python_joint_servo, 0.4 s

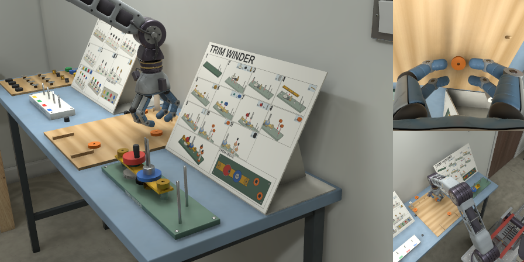R joints 99 37 88 1 55 -20, 213 -612 862, 1 0 -100, 18 -98 1, 35, tips 18 -26 130, 18 26 131, -18 26 131, -18 -26 131. Torso joints 300. Base. Camera -1006 -37 1335, 81 -47 -35, -51 -86 -4
arm.servo_j([1.737, 0.648, 1.529, 0.012, 0.963, -0.353])
arm.gripper.move(0.035)
arm.move_thumb(0.018, -0.026, 0.130)
arm.move_index(0.018, 0.026, 0.131)
arm.move_middle(-0.018, 0.026, 0.131)
arm.move_ring(-0.018, -0.026, 0.131)
torso.move(0.300)
base.move(0.000, 0.000, 0.000)

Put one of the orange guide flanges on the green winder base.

arm.servo_j([1.736, 0.681, 1.549, 0.012, 0.910, -0.353])
arm.gripper.move(0.029)
arm.move_thumb(0.018, -0.022, 0.129)
arm.move_index(0.018, 0.020, 0.129)
arm.move_middle(-0.018, 0.021, 0.129)
arm.move_ring(-0.018, -0.021, 0.129)
